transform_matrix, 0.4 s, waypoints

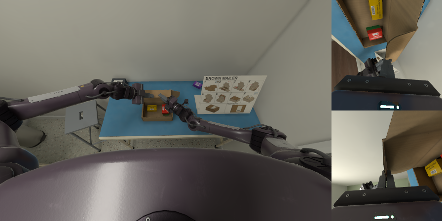R 544 23 215, 71 71 -4, -6 0 -100, 2. L 525 79 241, 30 -71 -64, 90 0 43, 0. Base. Camera 120 -1 798, 48 -1 -88, -2 -100 0
right matrix: 0.705 -0.058 0.707 0.544 -0.708 0.001 0.706 0.023 -0.042 -0.998 -0.040 0.215; gripper: 0.002
left matrix: 0.299 0.904 0.305 0.525 0.708 0.004 -0.706 0.079 -0.639 0.427 -0.639 0.241; gripper: 0.000
base: 0.000 0.000 0.000

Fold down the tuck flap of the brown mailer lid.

right matrix: 0.704 -0.064 0.707 0.544 -0.708 0.000 0.706 0.023 -0.045 -0.998 -0.045 0.213; gripper: 0.000
left matrix: 0.305 0.905 0.298 0.525 0.705 -0.004 -0.709 0.079 -0.640 0.426 -0.639 0.238
